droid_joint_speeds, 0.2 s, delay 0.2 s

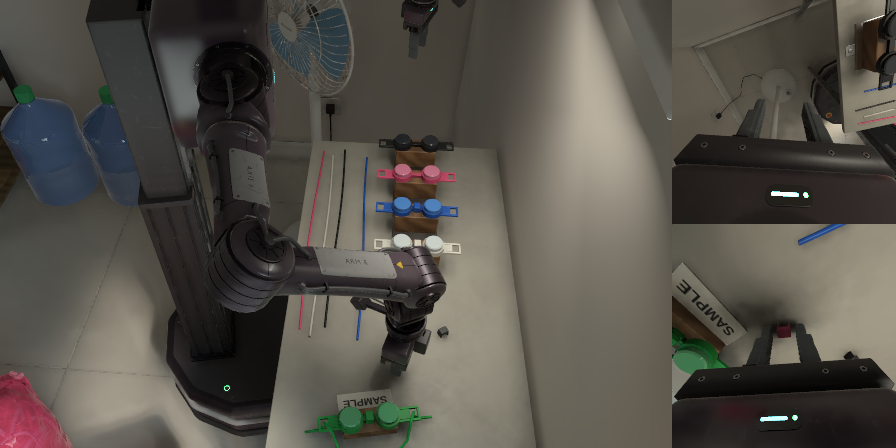R joints 93 91 -125 107 -59 -9 -47, 318 -457 21, 0 0 -100, 50 87 0, 30. L joints 118 49 -127 97 -73 16 102, 502 290 196, 0 0 -100, -55 -83 0, 47. Torso joints 763. Base. Camera 133 -992 1057, 8 65 -76, 99 -13 -1

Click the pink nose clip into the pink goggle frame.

[0.00, -0.02, 0.00, -0.02, 0.00, 0.02, 0.01, 1.00, 0.00, 0.00, 0.00, 0.00, 0.00, 0.00, 0.00, 0.57, 0.000, 0.000, 0.000, 0.00]
